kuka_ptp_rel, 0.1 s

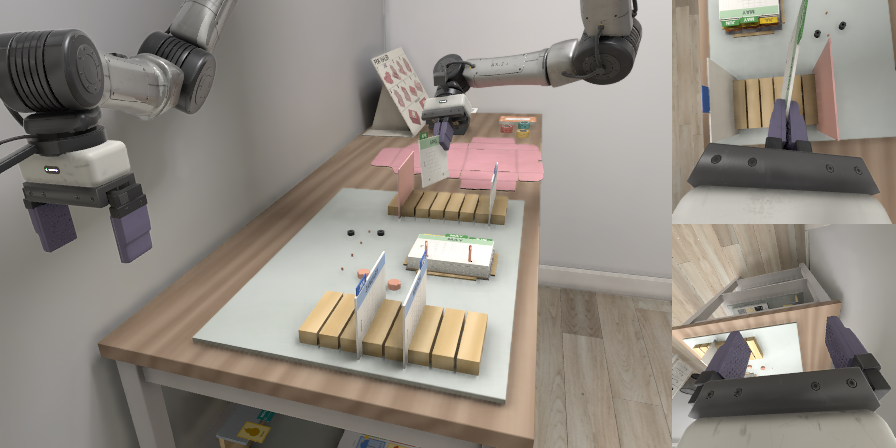R joints 35 15 -25 76 26 -103 20, 580 -222 1005, 0 0 -100, 0 -100 0, 94. L joints -32 18 -102 92 -77 -97 93, -161 22 925, 69 -2 -72, -20 -96 -17, 3. Torso joints 641. Base. Camera 949 199 1224, -85 -34 -40, -34 94 -6

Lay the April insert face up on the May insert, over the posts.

L: PTP_REL {A1 0.90, A2 1.07, A3 -0.64, A4 1.73, A5 -1.56, A6 -0.31, A7 -4.25}
L: GRIP(0.0)
